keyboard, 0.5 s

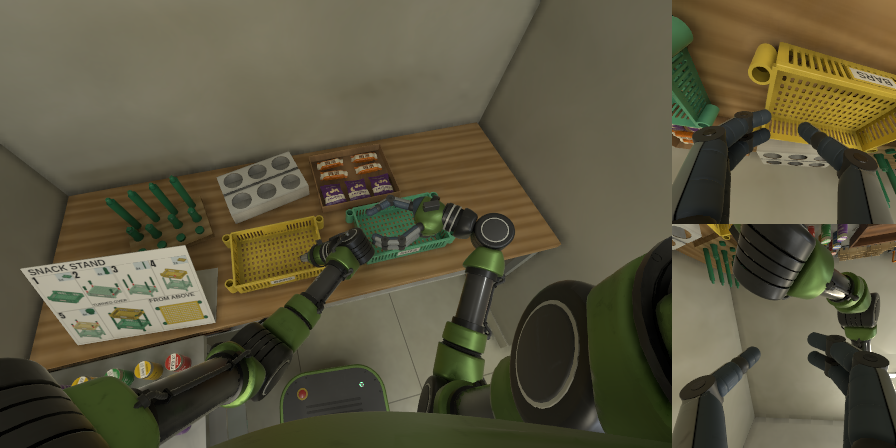R 89 579 337, -98 15 -13, 13 0 -99, 52, tips 0 -35 146, 12 34 147, -12 34 147. L -59 878 414, -20 86 47, -92 0 -39, 29, tips 0 24 145, 12 -22 146, -12 -22 146. Base. Camera 1011, 0 86 51, 100 0 0

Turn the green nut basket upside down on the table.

B 44 -128 -3.4
